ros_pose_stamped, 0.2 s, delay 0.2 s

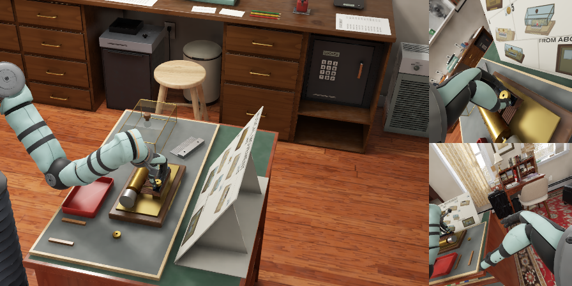R 413 -136 1012, -5 91 -41, 99 1 -11, 81, tips 13 -10 103, 18 89 104, 3 90 105. L 520 399 900, 0 -1 -100, 8 -100 1, 15, tips 12 -25 104, 17 -53 105, 3 -52 105. Base. Camera 1328 -486 1894, -46 67 -58, 81 59 4
right_pose: {position: {x: 0.4126, y: -0.1355, z: 1.0124}, orientation: {x: -0.612, y: -0.576, z: -0.348, w: 0.416}}
right_gripper: {position: 0.0806}
right_thumb: {thumb_x: 0.0126, thumb_y: -0.0103, thumb_z: 0.1033}
right_index: {index_x: 0.0178, index_y: 0.0890, index_z: 0.1043}
right_middle: {middle_x: 0.0034, middle_y: 0.0896, middle_z: 0.1053}
left_pose: {position: {x: 0.5204, y: 0.3986, z: 0.8999}, orientation: {x: 0.999, y: 0.041, z: 0.001, w: 0.005}}
left_gripper: {position: 0.0153}
left_thumb: {thumb_x: 0.0123, thumb_y: -0.0245, thumb_z: 0.1043}
left_index: {index_x: 0.0174, index_y: -0.0528, index_z: 0.1048}
left_middle: {middle_x: 0.0030, middle_y: -0.0522, middle_z: 0.1047}
base: {forward: 0.0000, left: 0.0000, turn_left: 0.000}

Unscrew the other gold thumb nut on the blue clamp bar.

right_pose: {position: {x: 0.4122, y: -0.1353, z: 1.0128}, orientation: {x: -0.611, y: -0.577, z: -0.348, w: 0.416}}
left_pose: {position: {x: 0.5201, y: 0.3981, z: 0.9000}, orientation: {x: 0.969, y: 0.249, z: -0.001, w: 0.000}}
left_gripper: {position: 0.0004}
left_thumb: {thumb_x: 0.0143, thumb_y: -0.0418, thumb_z: 0.0986}
left_index: {index_x: 0.0172, index_y: -0.0433, index_z: 0.1019}
left_middle: {middle_x: 0.0037, middle_y: -0.0483, middle_z: 0.1033}
